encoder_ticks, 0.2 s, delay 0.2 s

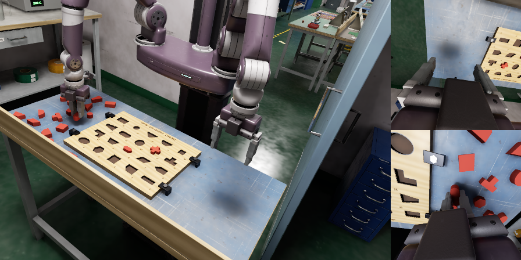R joints 18 34 50 89 0 7 -43, 363 -286 52, 0 0 -100, 41 -91 0, 20. L joints 32 26 11 112 0 30 -32, 372 380 235, 1 0 -100, 0 -100 0, 94. Torso joints 794. Base. Camera 953 564 682, -74 -39 -55, -54 83 15
2252,2436,2617,3060,2053,2129,1562,20,2410,2347,2176,3319,2052,2392,1684,94,794,0,0,2048

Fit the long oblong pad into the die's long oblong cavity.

2114,2370,2648,3143,2037,2085,1458,0,2410,2348,2174,3320,2052,2392,1683,94,794,0,0,2048
